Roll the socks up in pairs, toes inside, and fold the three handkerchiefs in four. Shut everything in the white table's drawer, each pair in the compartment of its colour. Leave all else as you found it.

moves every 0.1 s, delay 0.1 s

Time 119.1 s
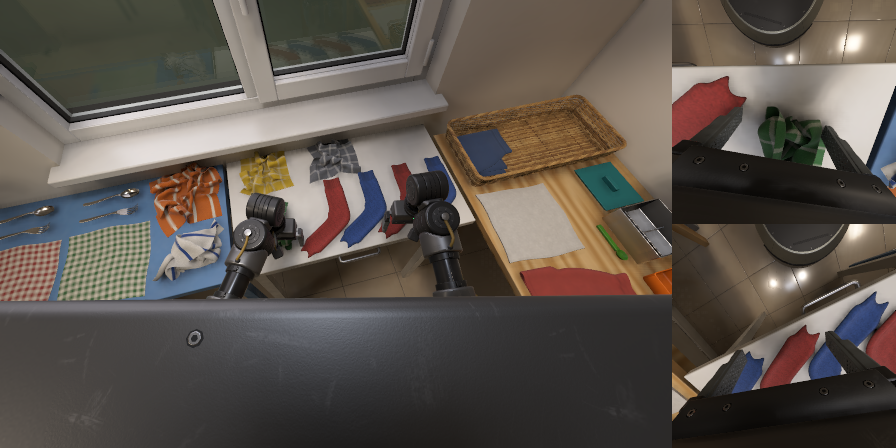C564 R549683336500600500400500499110e559640260 L456697330500600500400500499110e436640255 E499564

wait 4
Le504500501
hold
hold
Re496500500
Re492499500
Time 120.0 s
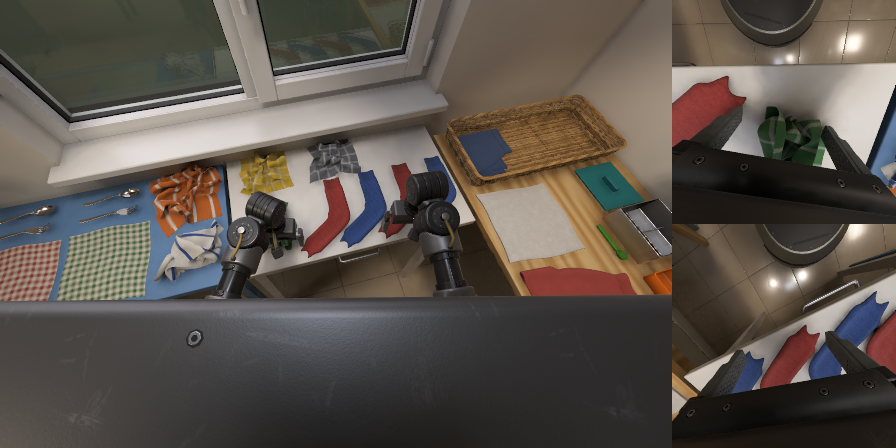C564 R549683336500600500400500499110e559640260 L456697330500600500400500499110e437640255 E499564

Re490499500
Re490499501
R501498500 L500494500501500500500e504500501
R503494499502500500500 L499485500502500500500e506500498
R506491499503500500500 L497475500503500500500
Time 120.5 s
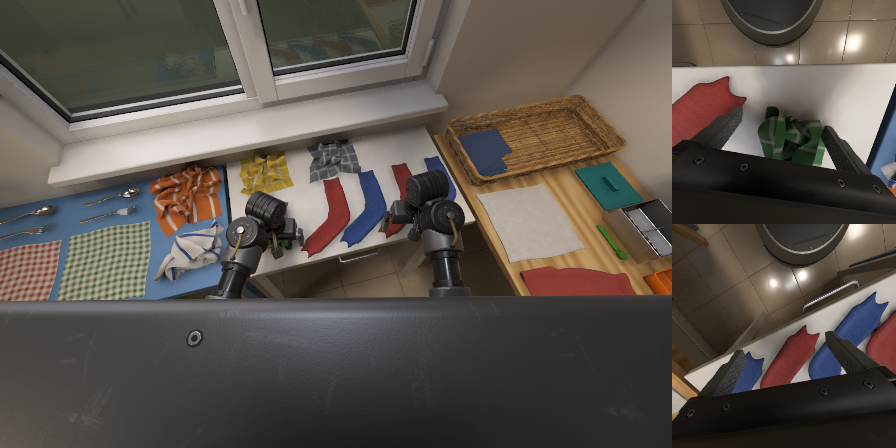C564 R549682336500600500400500499110e555639260 L457696330500600500400500499110e438640255 E499564

R508489498504500500500 L495468499503500500500
R511487497505500500500 L491465500504500500500
R515485496505500500500e494501490 L486466501506500500500
R514488497504500500500e493500493 L480470500506500500500
R507494499e496500496 L473476500506500501500
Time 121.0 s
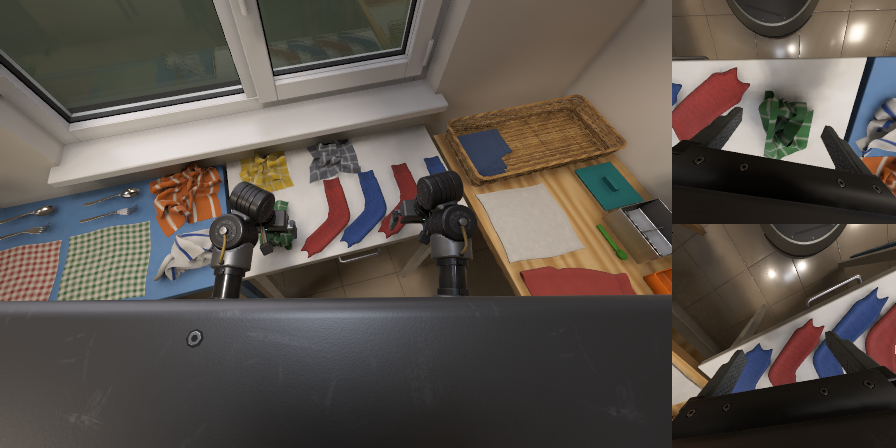C564 R553677335500600507400500499110e554640256 L453681330500600507400500499110e442640252 E499564

R502499500501500500500e500500499 L477484500505499501500
L489494500
hold
hold
hold
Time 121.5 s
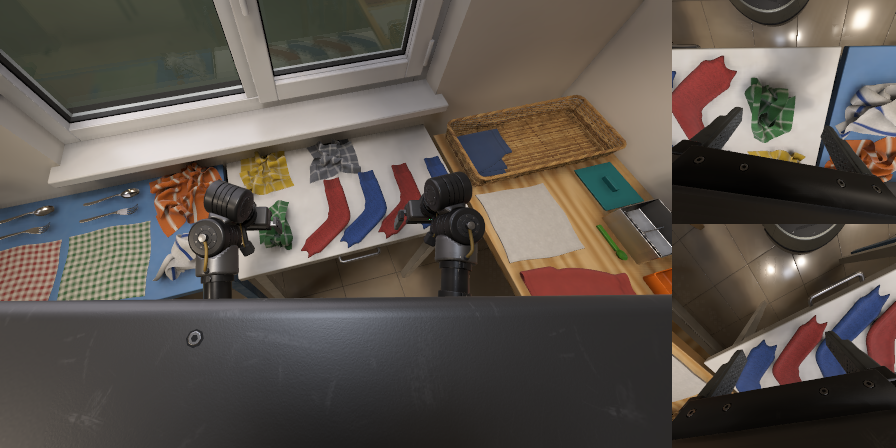C564 R556675335500599510400500499110e553640255 L444673330500599515400500499110e443641249 E499564

E491498
E470494
E438489
E405483
E377478
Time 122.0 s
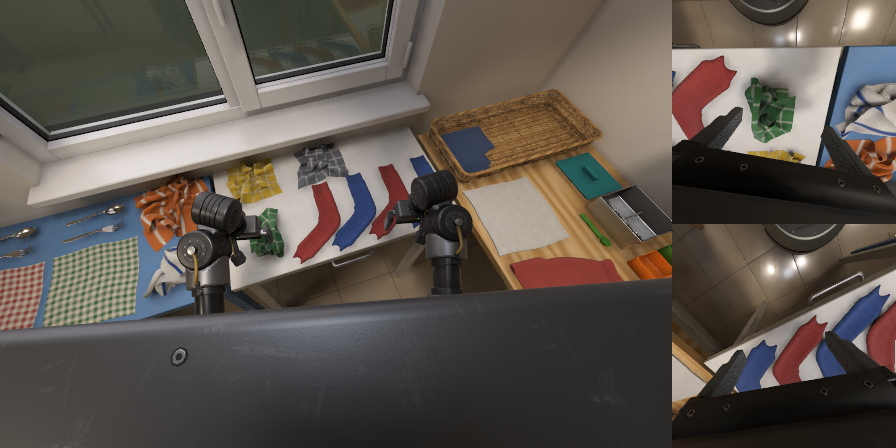C563 R549675338499599510400500492110e552640259 L438673326499599515400500492110e442641245 E496563

E359474
E351473
E356473
E373477
E401482
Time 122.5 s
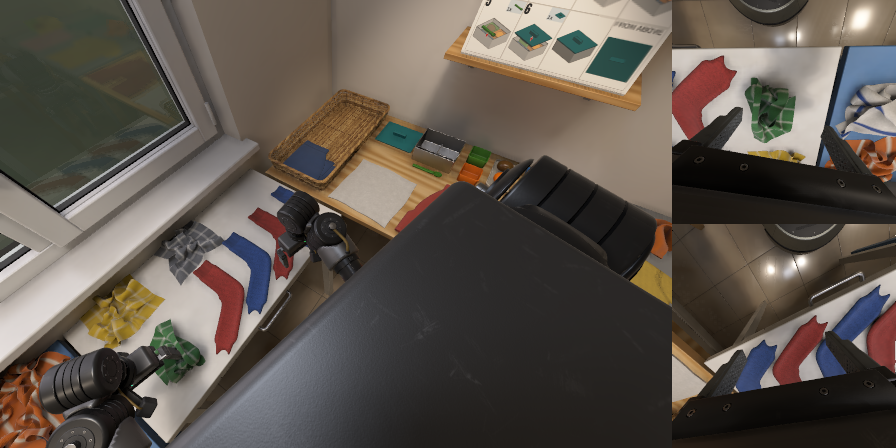C555 R465677343492599507433500426110e521642287 L392675258489599510433500425110e451643202 E452555

E436488
hold
hold
hold
hold
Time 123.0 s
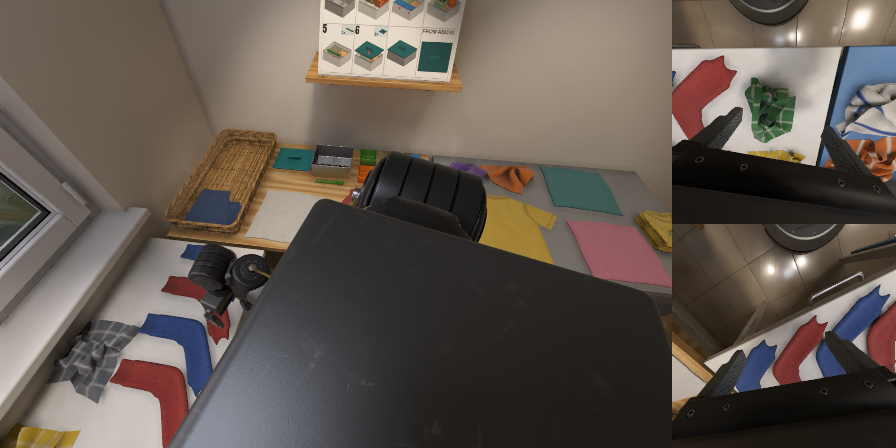C552 R429678324490599503463500407110e501643291 L391676219486599505463500407110e465644187 E432552

hold
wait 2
E510502
E532506
E564512
E598518
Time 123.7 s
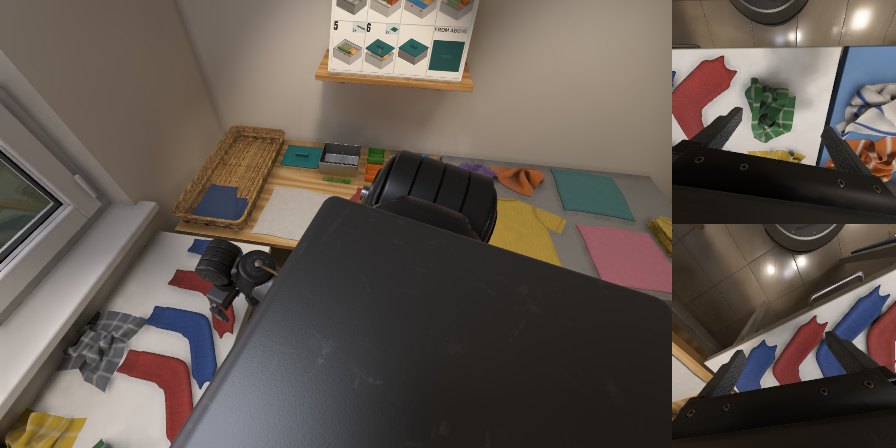C552 R435678328491599504457500410110e505643291 L390676226486599506458500409110e462644189 E435552

E625523
E643526
E649527
E643526
E626523
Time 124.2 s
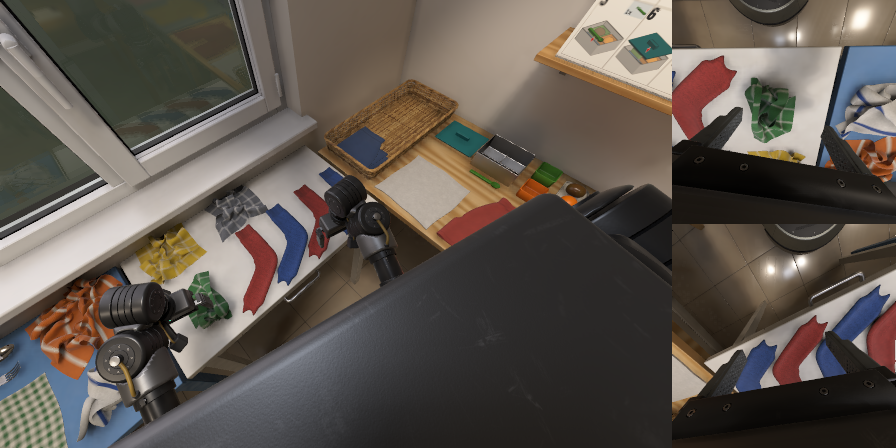C559 R510676348495599509410500457110e540641275 L410674298493599513410500457110e443642224 E475560

E599518
E564512
hold
hold
hold
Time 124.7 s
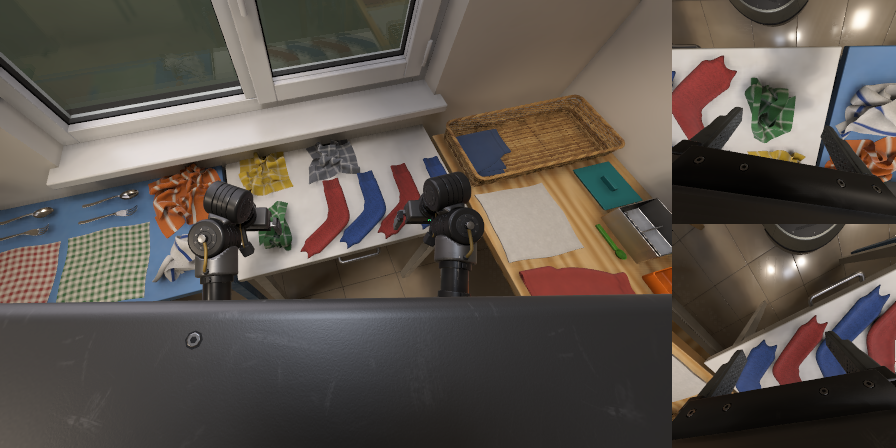C564 R556675335500599510400500499110e553640255 L444673330500599515400500499110e443641249 E500564

hold
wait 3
B500500497
B500500490
B500500481
B500500471
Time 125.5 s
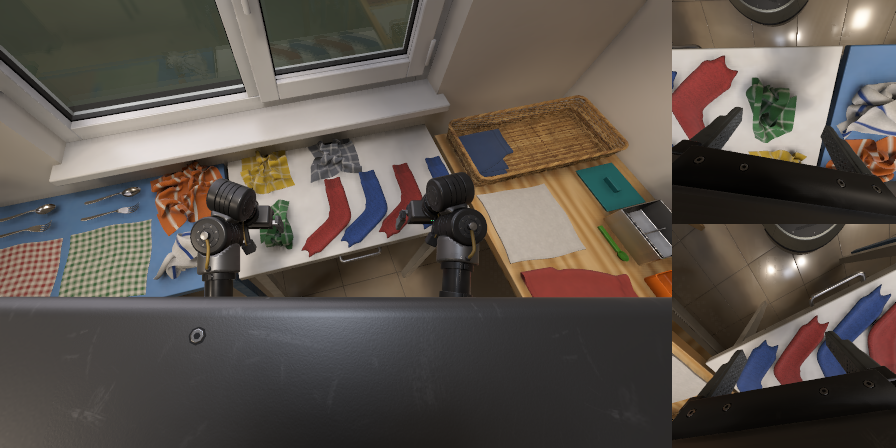C564 R557675334500599510400500500110e553640254 L445673331500599515400500500110e443641250 E500564

L501499500500501500500 B500500462
R502500499 B500500454
L501500500 B500500447
L501500500 B500500440
B500500434
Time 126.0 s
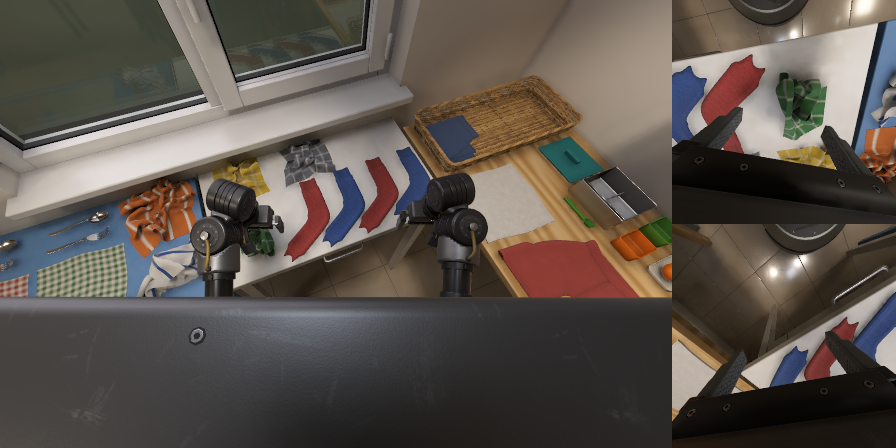C564 R557675334500599510400500500110e554640253 L445673331500599515400500501110e444641251 E500564

B500500429
L501500500 B500500425
B500500421
B500500418
B500500418
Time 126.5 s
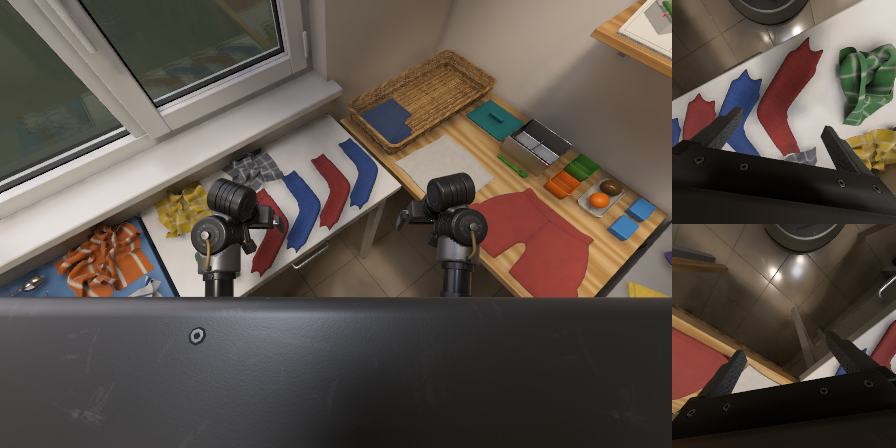C564 R557675334500599510400500500110e554640253 L446673331500599515400500501110e444641251 E500564

B500500417
B500500419
B500500420
B500500422
B500500426
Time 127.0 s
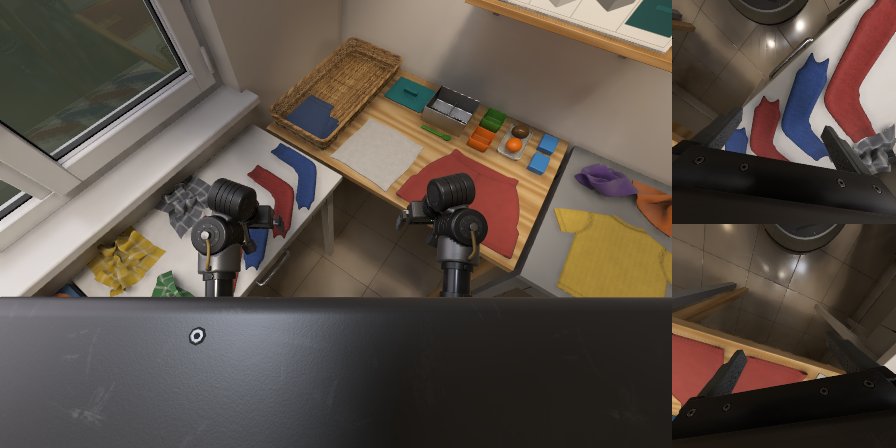C564 R557675334500599510400500500110e553640254 L446673331500599515400500501110e443641250 E500564

B500500432
B500500438
B500500443
B500500450
B500500458
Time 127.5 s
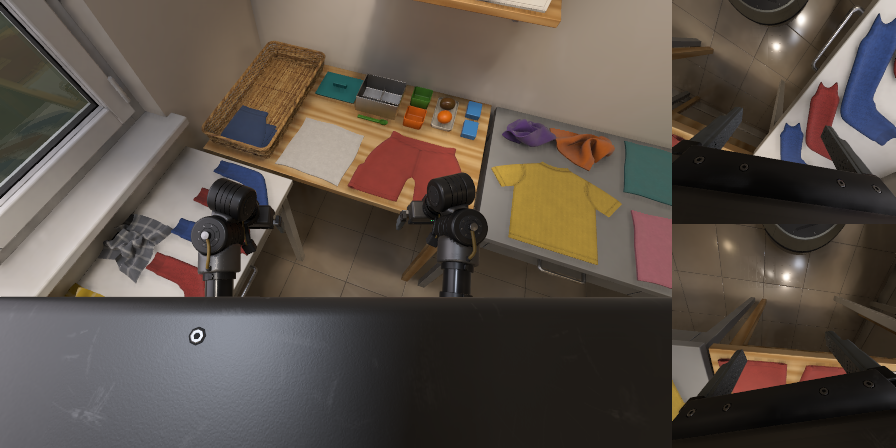C564 R557675334500599510400500500110e553640254 L446673331500599515400500501110e443641250 E500564

L499500500 B500500468
R499500500 B500500476
B500500485
R499499501 L499500499 B501500493
B508500499
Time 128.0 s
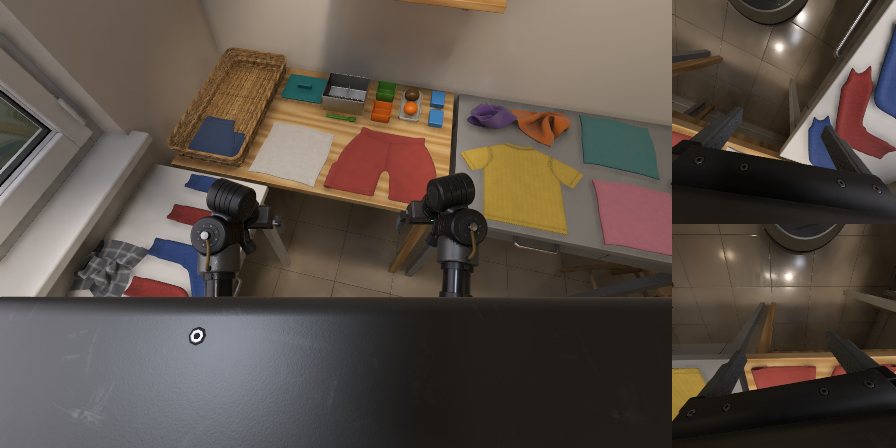C564 R557675334500599510400500500110e553640254 L445673331500599515400500501110e443641250 E500564

B520500501
B535500501
L500502505 B546500501
R500503505 B555500501
B559500501
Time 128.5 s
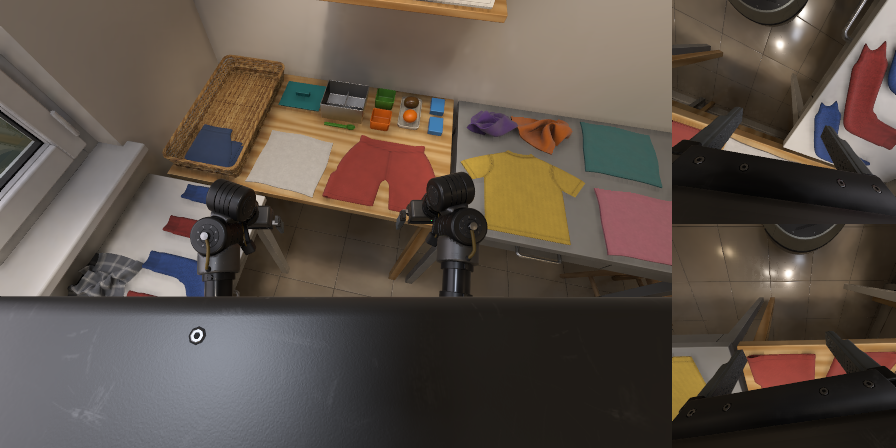C564 R557674335500599511400500500110e553640256 L445672331500599515400500501110e443641251 E500564

B559500500
B555500500
B547500500
B536500500
B523500500
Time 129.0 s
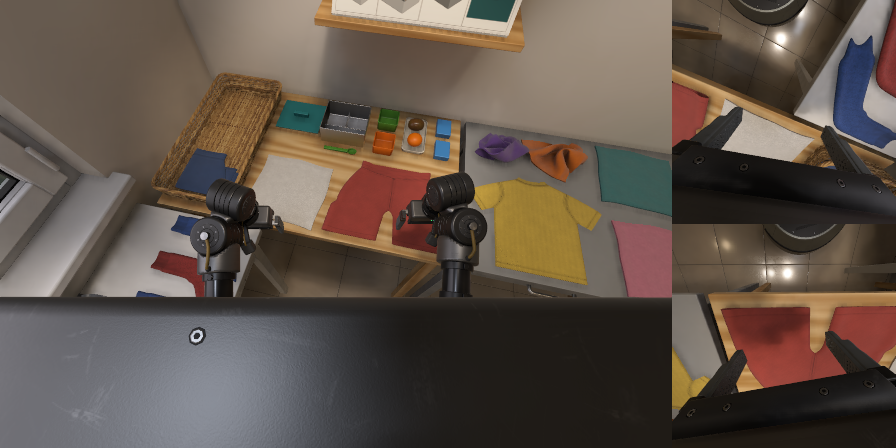C564 R557675334500600510400500500110e553640254 L445673330500599515400500501110e444640249 E500564

B509500501
B501500505
B499500512
B499500520
R499501502 L499501502 B499500528
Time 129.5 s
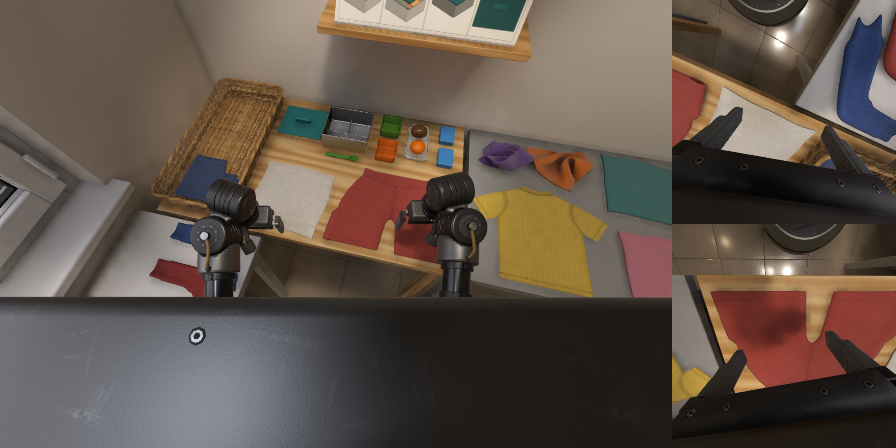C564 R557674335500599510400500500110e553640256 L445672331500599515400500501110e443641251 E500564

L499501502500499500500 B500500535
R499500500 L499500500 B500500542
R499499499 B500500549
B500500555
B500500560
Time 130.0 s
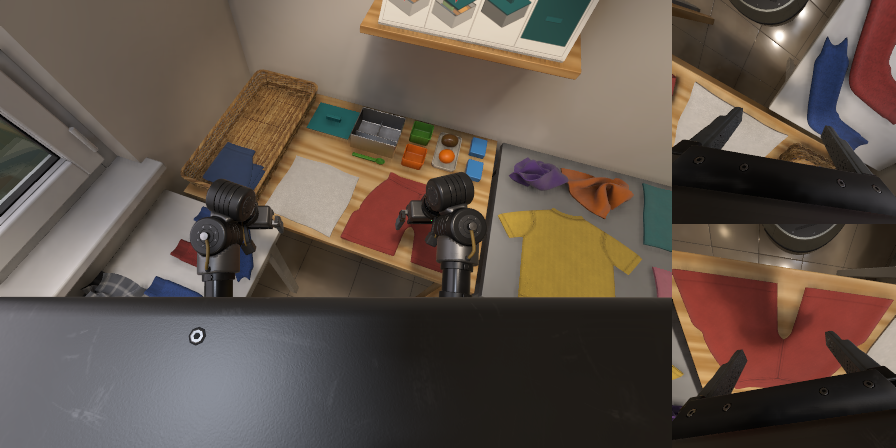C564 R557675334500599510400500500110e553640255 L445673331500599515400500500110e443641249 E500564

B500500565
L499500500 B500500570
R499500500 L499500499 B500500574
B500500578
B500500581
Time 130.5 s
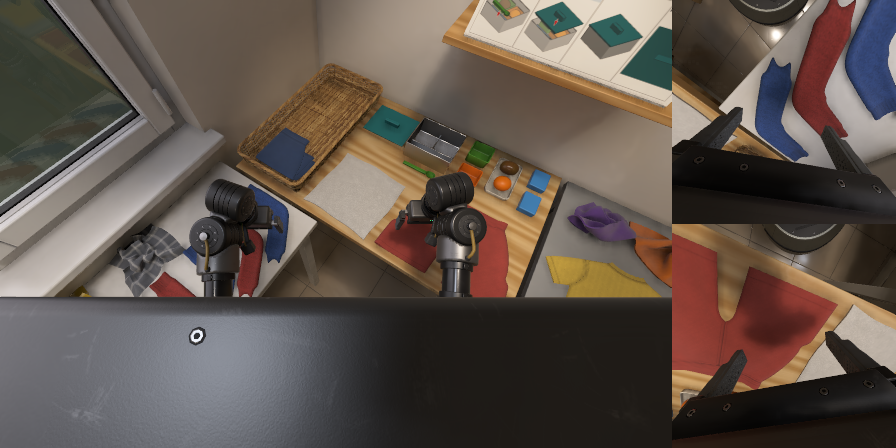C564 R556675334500599510400500500110e552640256 L445673331500599515400500500110e442641248 E500564

B500500582
B500500585
B500500584
B500500585
B500500584
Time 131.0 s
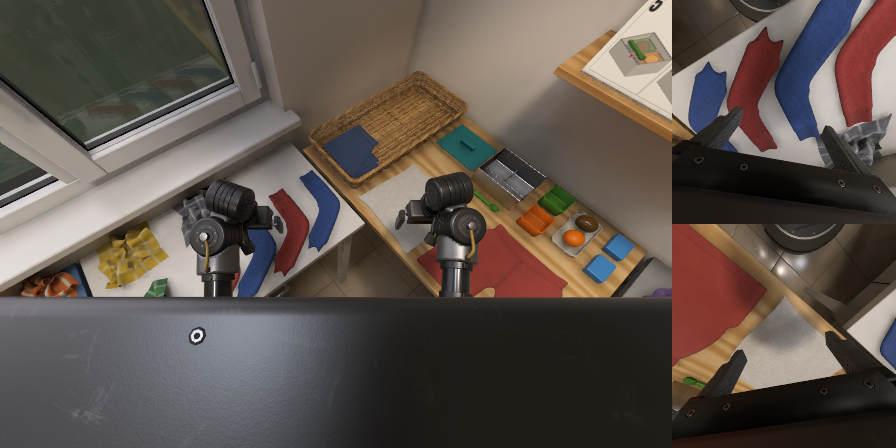C564 R556675334500599510400500500110e553640255 L445673330500599515400500500110e443641249 E500564

B500500582
B500500581
B500500577
B500500575
B500500570
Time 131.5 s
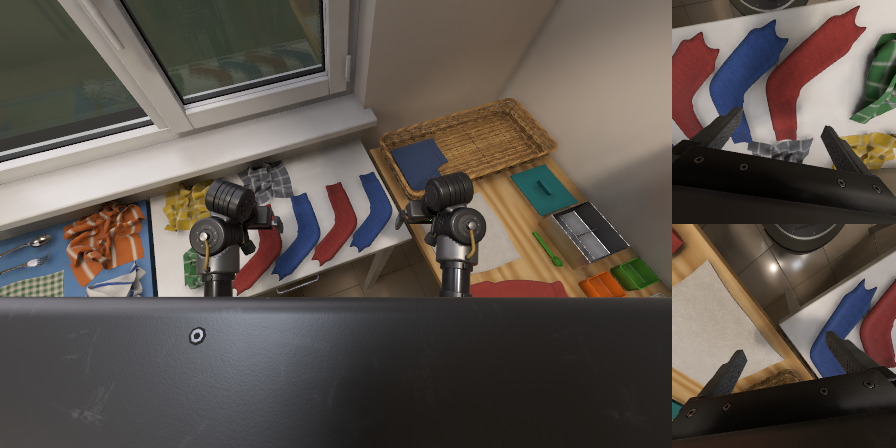C564 R556675334500599510400500500110e553640255 L445673331500599515400500500110e443641249 E500564

B500500565
B500500559
B500500553
B500500548
R501500500 B500500541
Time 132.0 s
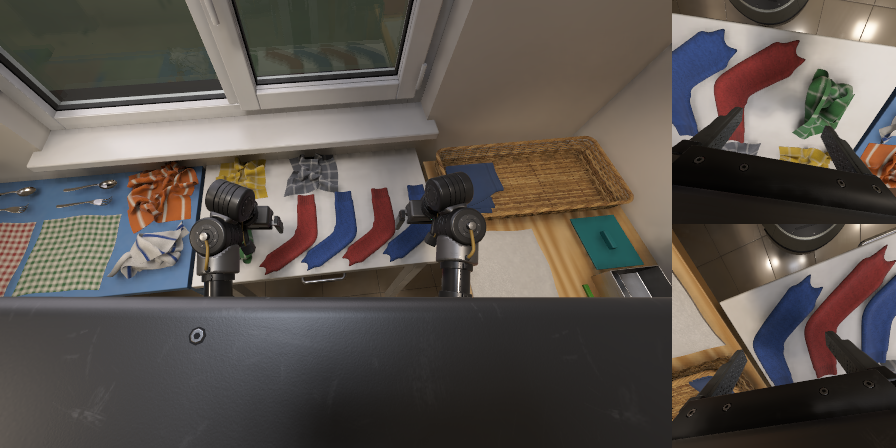C564 R556675334500599510400500500110e553640255 L445673331500599515400500500110e443641249 E500564

L501500500 B500500534
B500500526
R501500499 B500500519
B500500511
R501500499 L501500501
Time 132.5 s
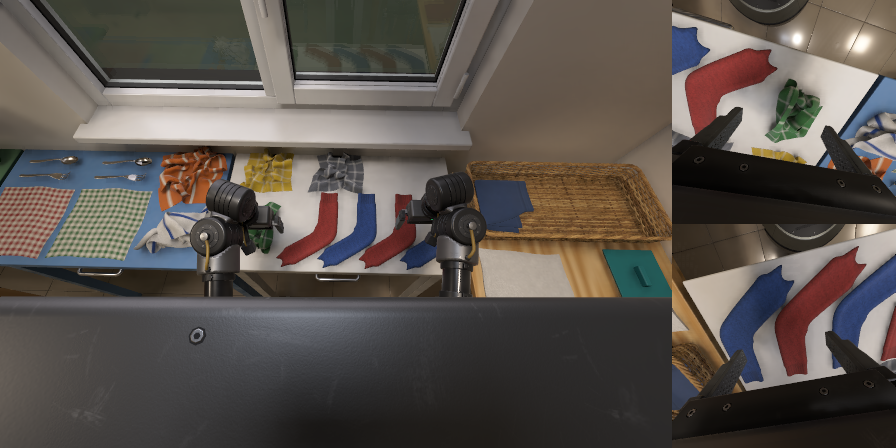C564 R557675334500599510400500500110e553640255 L445673331500599515400500500110e443641249 E500564

hold
hold
hold
R500500504501500500496 L508501498501504500496
R500500510502500500489 L518501497502508499489
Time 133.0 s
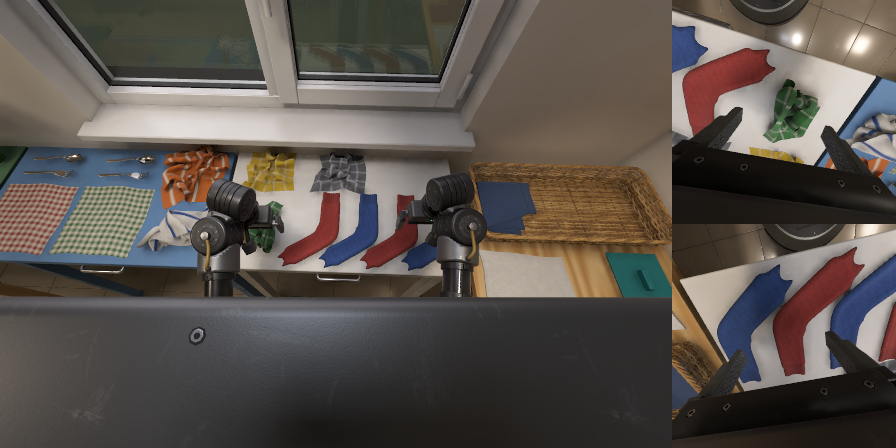C564 R557675334500599510400500500110e553640255 L445673331500599515400500500110e443641250 E500564

R501500514503501500500 L527502496503512499500
R501501517504501500492 L532503495503514499492
R501502518504501500500 L535504494504515499500
R500502518504501500493 L536504494504516498493
R500502517504501500500 L535504494504516498500
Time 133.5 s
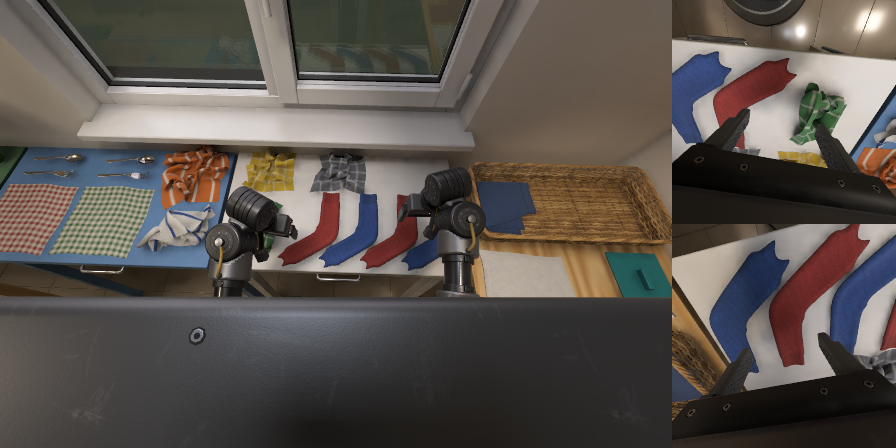C564 R557675342500599516400500501091e556640259 L459674329505598520402500521091e444641246 E500564

R501502517504501500493 L536504494504515498493
R501503517504500500500 L536505494503515498500
R500504516504500500493 L537505495503516498493
R500504516504501500500 L538505495504515498500
R500504516504501500494 L538506495504515498494
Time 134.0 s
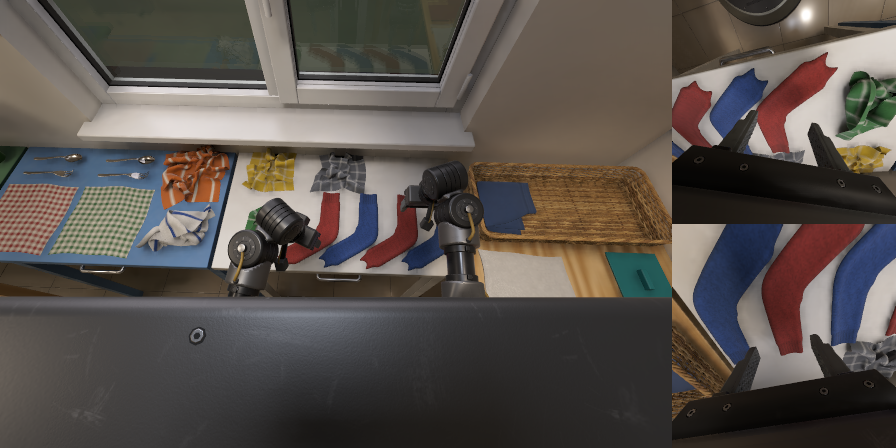C564 R557677351500597522400500502070e560639263 L479676326514596523413501548070e445641244 E500564

R500504516504500500500 L539506494503514498500
R500504516504500500495 L539505495502513498495
R501504516504500500500 L540505495501512498500
R501504515504500500495 L541504495501511498495
R501505515504500500500 L542505494501511498500
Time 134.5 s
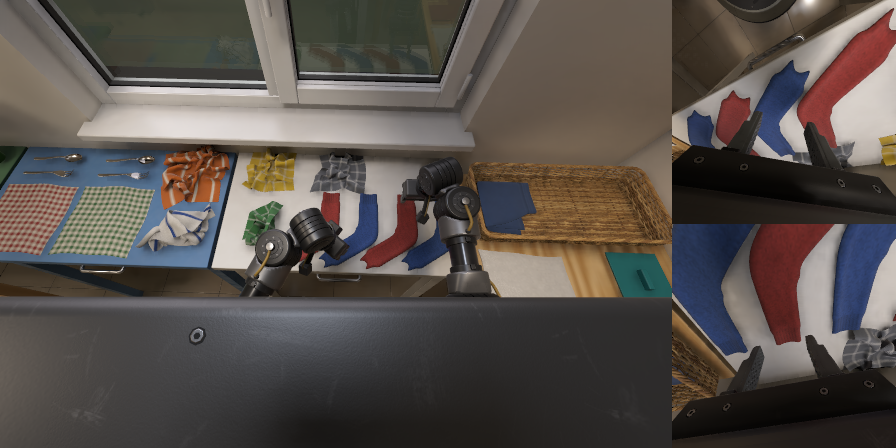C564 R558679359501596529400500503059e565638268 L500680323522595524427500569059e443641250 E500564

R500506515504500500494 L540506494501511498494
R500509513504500500500 L540508495501512498500
R499512511504500500497 L538511496502513498497
R500519508503500500500 L532518497501511498500
R501525504502500500500 L522524498501507498500e500495521
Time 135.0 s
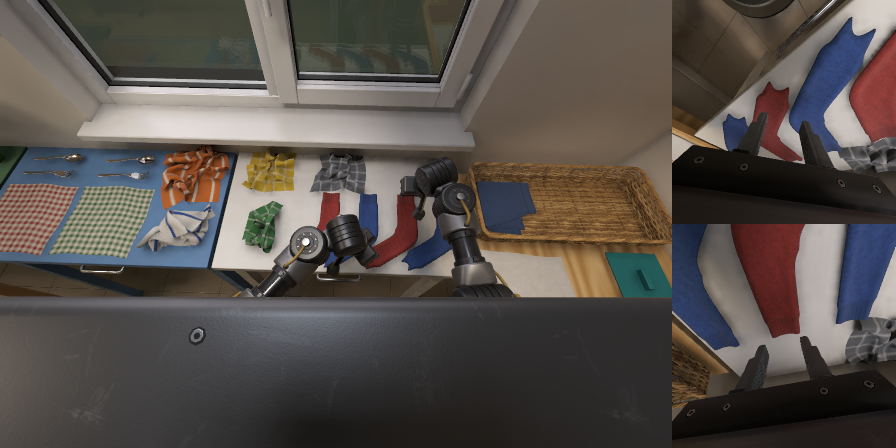C564 R557684367501593536400500503045e570636271 L521684320530593520444500583045e447638261 E500564

R500524501 L512524499500504499500e496496517
R499518499 L504519500e497498510
R499510499 L501510500
L500503500
L500500500
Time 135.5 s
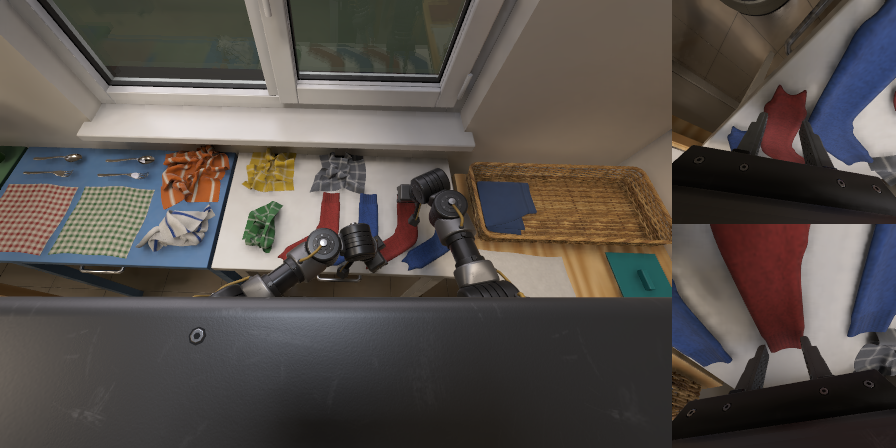C564 R558694368501593537400500503045e573636272 L528694319532593518450500587045e446637268 E500564

hold
hold
R500502500 L500502500
R500504500 L500504500
R500504500 L500505500
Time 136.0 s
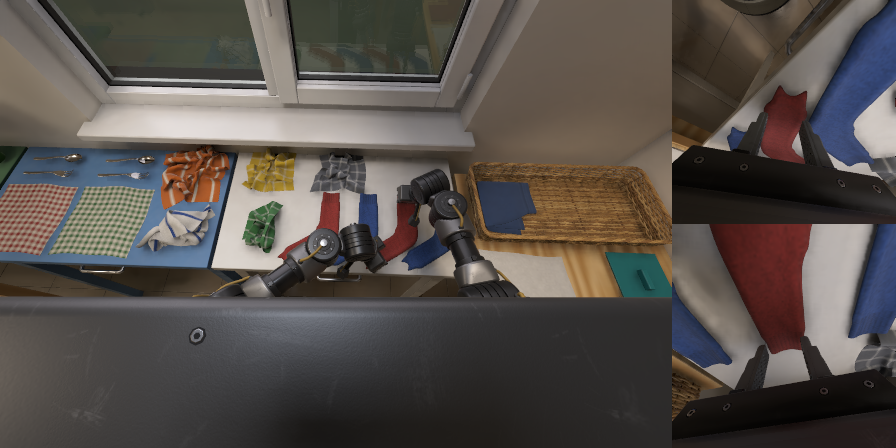C564 R558695368501593537400500503045e573636272 L528695319532593518450500587045e446637268 E500564

R500504500 L500504500
R500505500 L500504500
R500505500 L499504500
R500504500 L499505500
R500504500 L500505500
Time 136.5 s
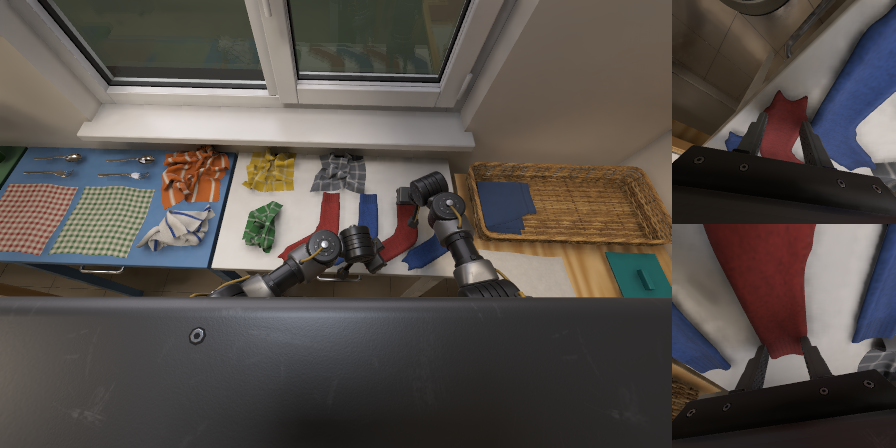C564 R558697368501593537400500503045e573636272 L528697319532593518450500587045e446637269 E500564

R500505500 L500504500
R500505500 L500504500
R499504500 L500505500
R499504500 L500505500
R500500500 L500500500
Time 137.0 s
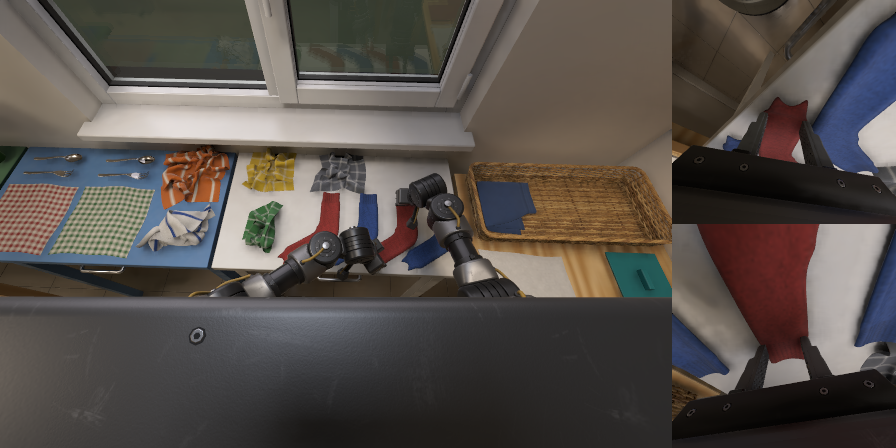C564 R558699368501593537400500503045e573636273 L528699320532593518450500587045e446636269 E500564

hold
hold
L500500500
hold
hold
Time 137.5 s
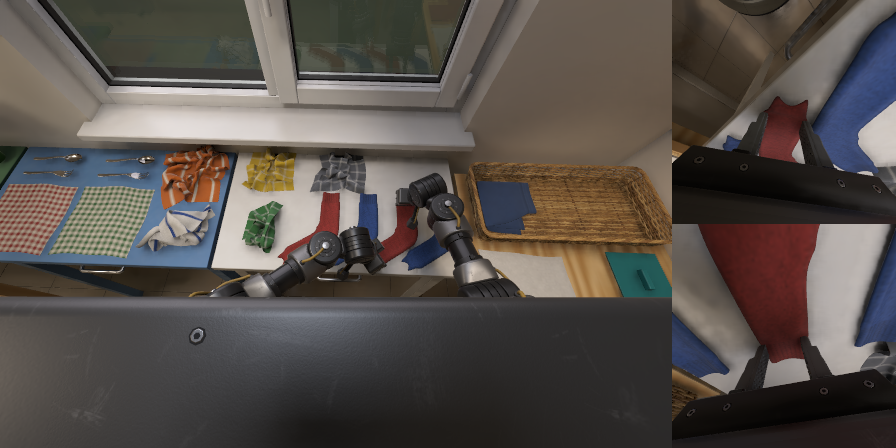C564 R558699368501593537400500503045e573636273 L528699319532593518450500587045e446636269 E500564

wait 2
R500501500 L500501500
R500502500 L500502500
R500503501 L501502500
R500503501500500500497 L501502500500500500497
hold
R500503500500500500497 L500503501
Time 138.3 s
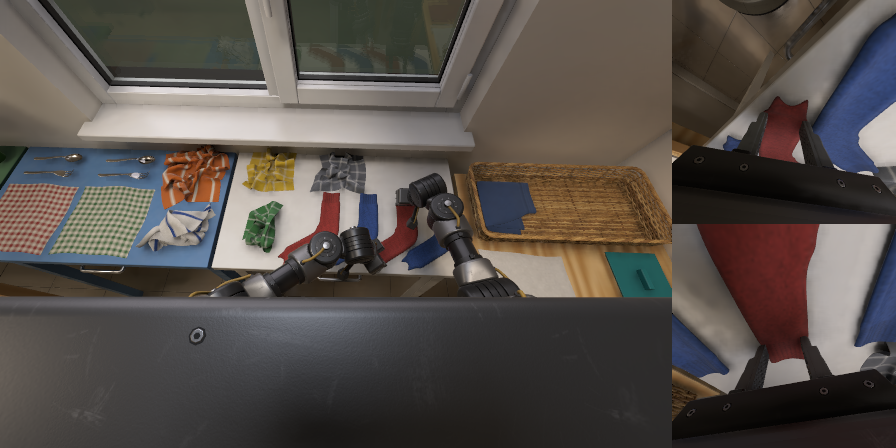C564 R558699368501593537400500503042e573636273 L528699320532593519450500587045e446636270 E500564

L500503501500500500497
R500504500500500500497
L500503500500500500497
hold
hold
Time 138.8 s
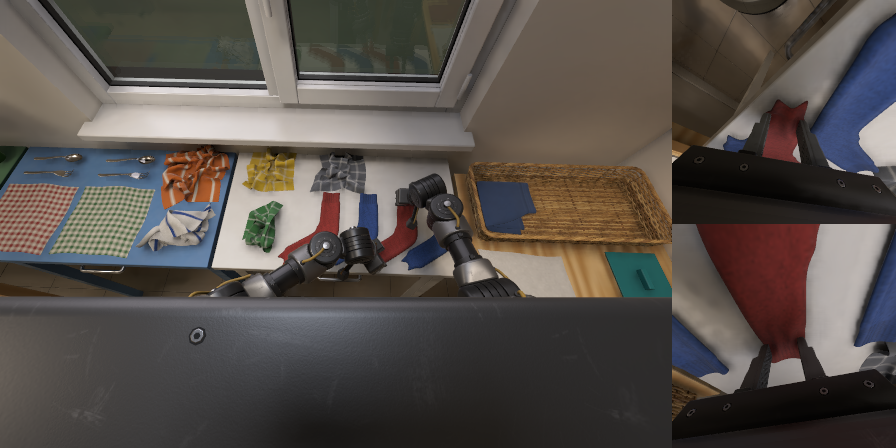C564 R558699369501592538400500503037e573636273 L528699320533593519450500587037e446636270 E500564

R500503500499500500497 L500503501500500500497
hold
R501504500500500500497 L500503501500499501497
hold
R501504500499500500497 L500503500500500500497
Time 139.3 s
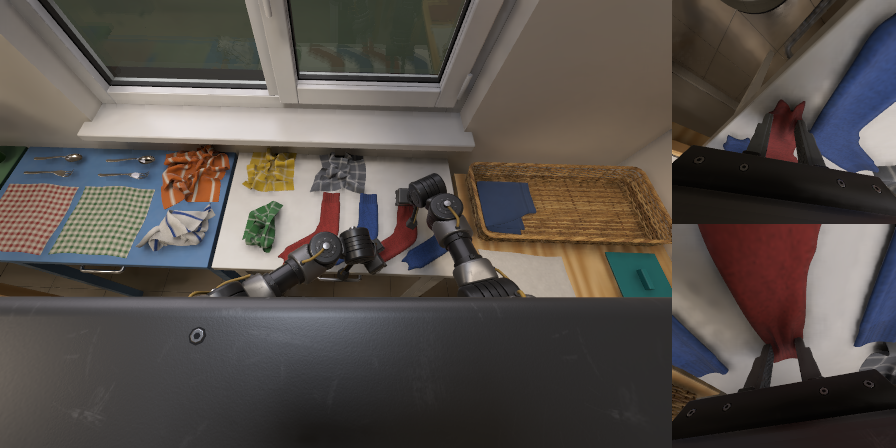C564 R558699368501592538400500503031e573636273 L528699320533593519450500586031e446636270 E500564

R501504500499500500500
hold
hold
R501504500500500500497 L500503501499500501497
hold
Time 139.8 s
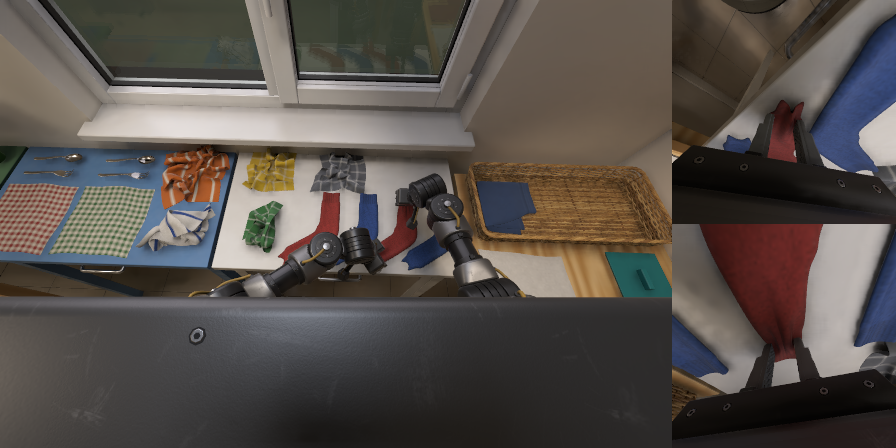C564 R558699369501592538400500503025e573636273 L528699320533592519450500586026e446636270 E500564

R500504500499500500497 L499503501500500500497
hold
hold
L500504500
hold
hold
L499503500
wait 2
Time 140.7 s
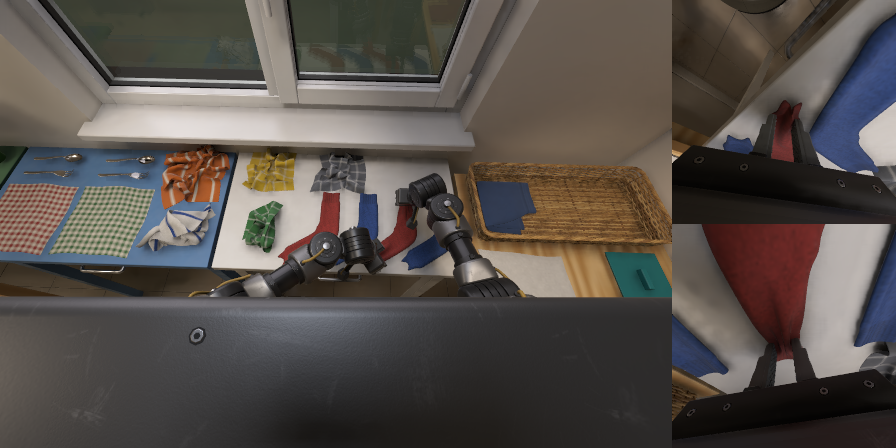C564 R557699368501593538400500503022e573636273 L528699320533592519450500586023e446636270 E500564

L500504500
R501504500500500500497 L500504500500500501497
hold
R500504500499500500497 L500503500499500500500
R500504500499500500497 L499503500499500500497
R500504500499500500497
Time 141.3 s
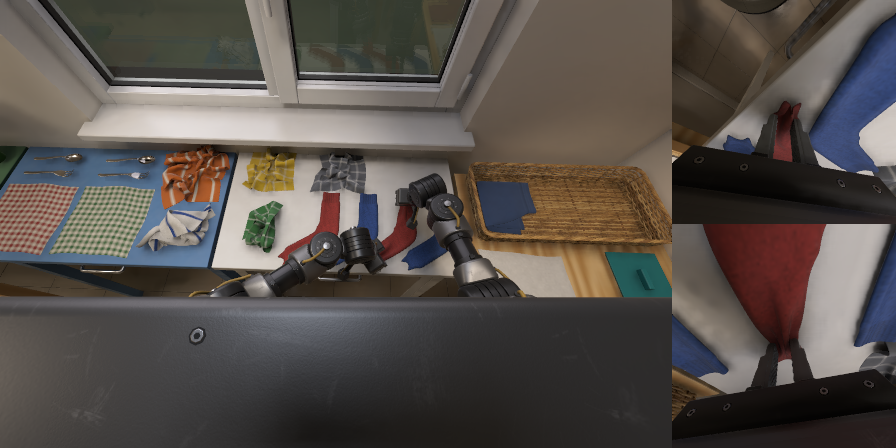C564 R557699369501593538400500503017e573636273 L528699320533593519450500586017e446636270 E500564

R501504500500500500497 L500504501500500500497
hold
L499503501
R501504500499500500497 L499503501500500501497
L500503501500500501497
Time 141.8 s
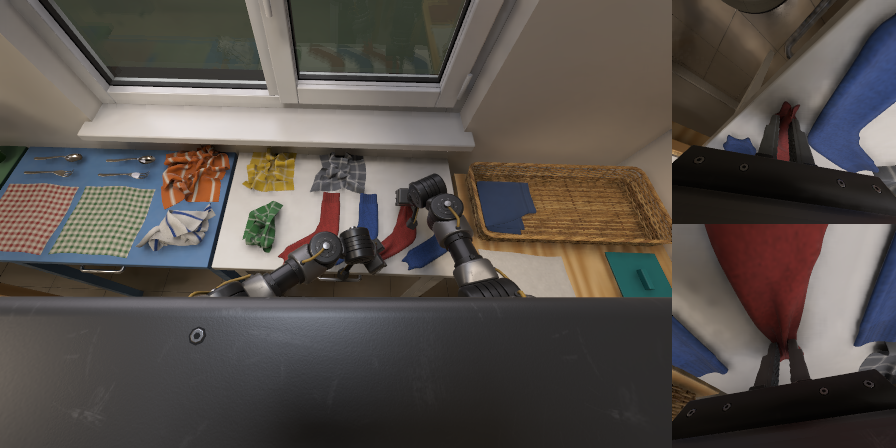C564 R558699369501592538400500503011e573636273 L528699320533592519450500586011e446636270 E500564

R500504500499500500497 L500504500500500500497
hold
L499503500
hold
R500504500500500500497 L500504500499500501497
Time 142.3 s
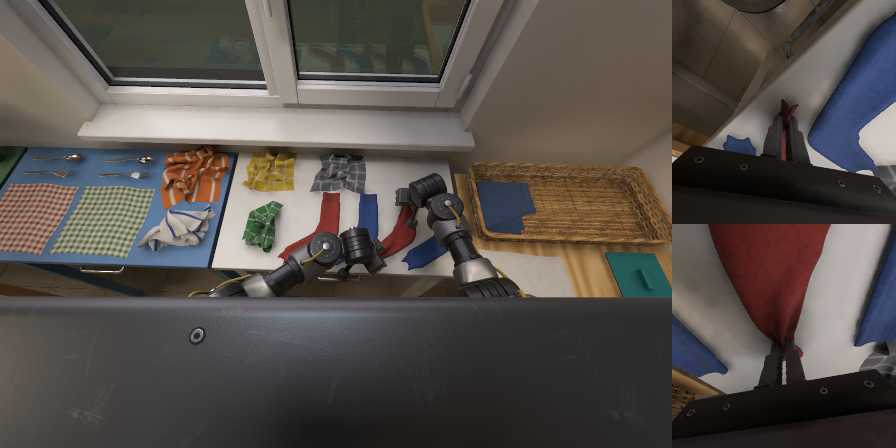C564 R558699369501593538400500503007e573636273 L528699320533592519450500587007e446636270 E500564

hold
L500503500
hold
hold
R501504499499500500506 L500503500500500500506
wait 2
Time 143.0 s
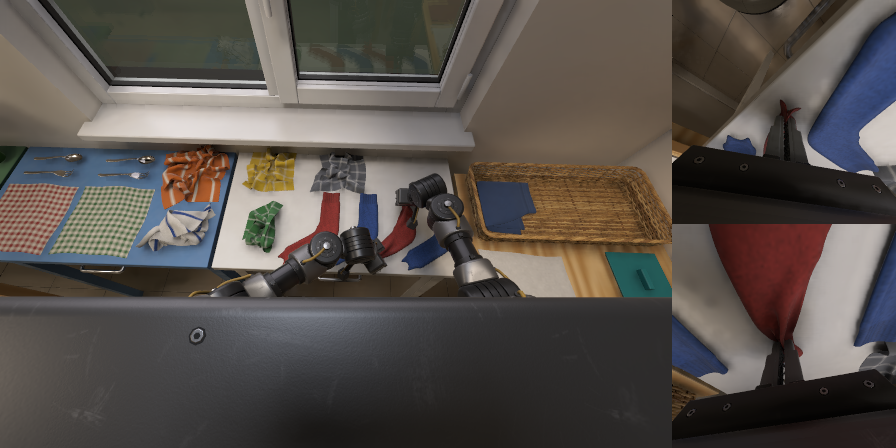C564 R558699369501592538400500503004e573636273 L528699320533593519450500587004e446636270 E500564

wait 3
Le498499505
Le494495516
Le491492525
Le492489530
Le493488531
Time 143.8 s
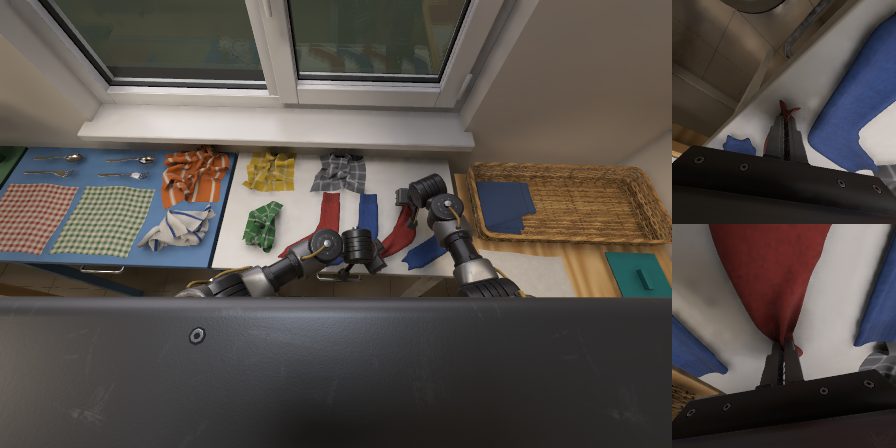C564 R558699369501592538400500503005e573636273 L528699320532593520450499586004e444635276 E500564

L500503500499500500500e495486531
Le497484531
Le499482531
Le501480531
Le503479530
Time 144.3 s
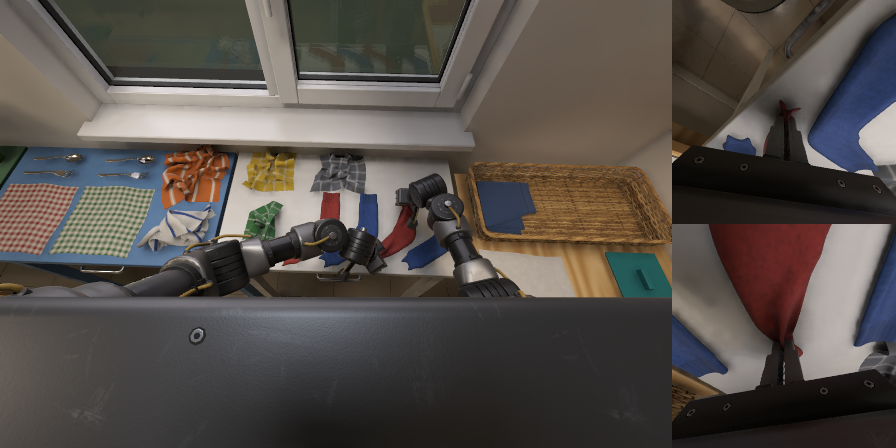C564 R558699369501592538400500503005e573636273 L529699320533592520450499586004e441627292 E500564

R501500500 L500500501e504481524
R501493500 L500493501e501489514
R500484500 L500484500e499494508
R499475500500501500500 L500475499
R498471500 L499471500
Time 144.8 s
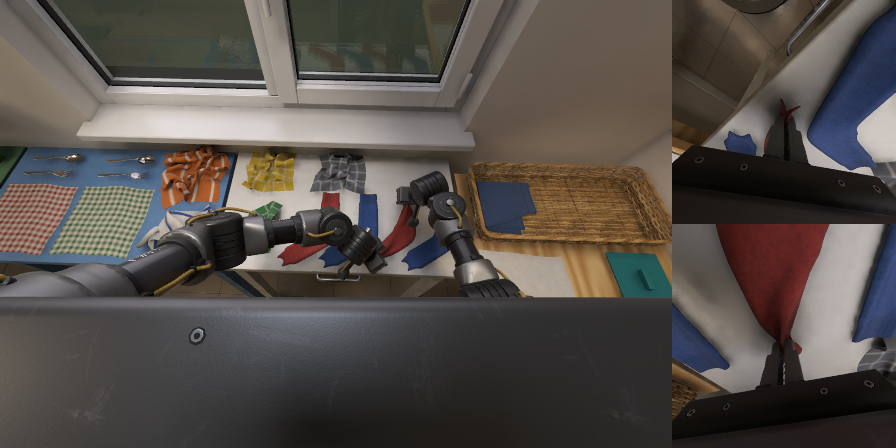C564 R557696368501593537400500503004e573636272 L528696319533593519450500586004e441619301 E500564

R497471500499500499500 L497471500499499500500
R493473500499500499500 L493473500
R486476502 L486476501
R479481501 L479481501
R474487501 L474488501
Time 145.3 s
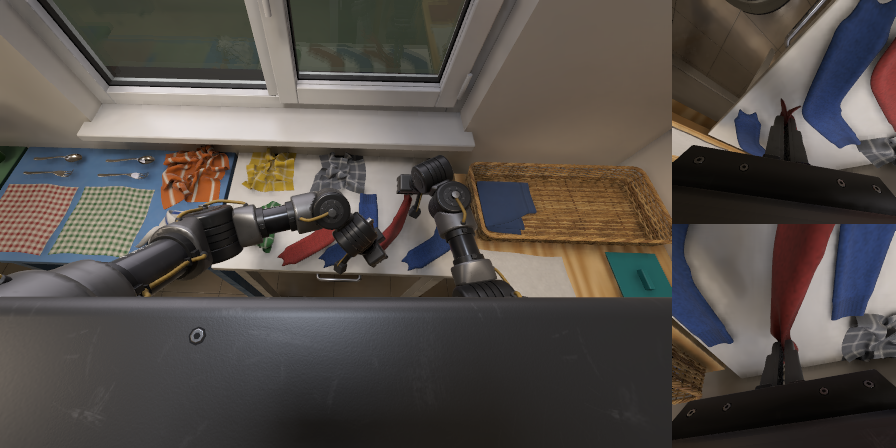C564 R554681368502593537400500503004e569636273 L525681320533593519449501586004e438618304 E500564

R471493501 L472494500
R470497502 L471498500e474497502
R470500501 L470500501
R471501501 L470500501
R470500501 L470500501
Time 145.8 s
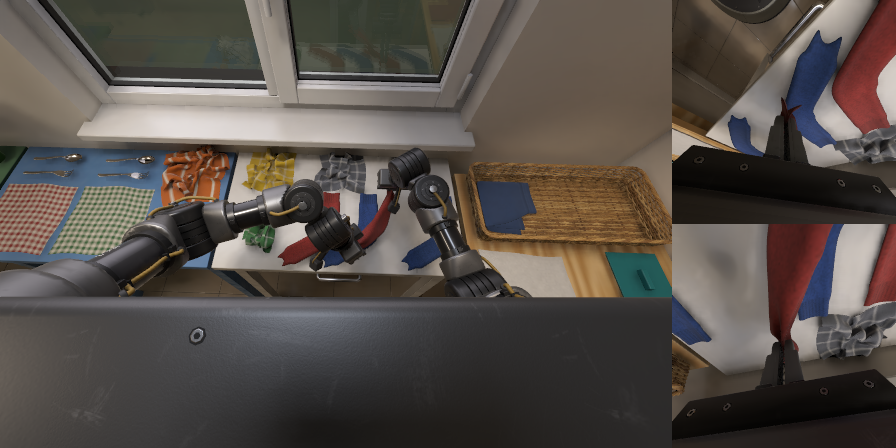C564 R539678369502593537400501504004e567634277 L510677320532593519449500586004e425617305 E500564

R469500500 L470500500
R470500501 L470501500
R470500501 L470501500
R470500501 L470500501
R470500501 L471500501
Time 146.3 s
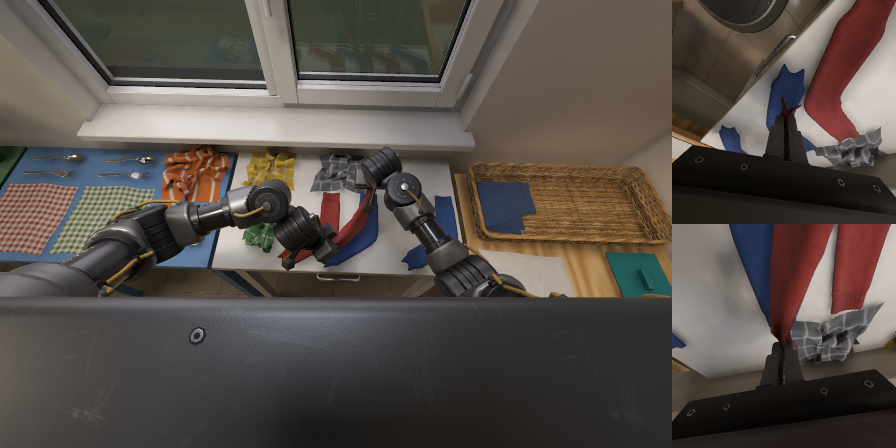C564 R525678369502593537400501504004e562632283 L496677320532593519449501586004e409616302 E500564

R470501501 L471501501
R470502501 L470503500
R471504501 L470504501
R471504501 L470504501
R474504500 L474504501
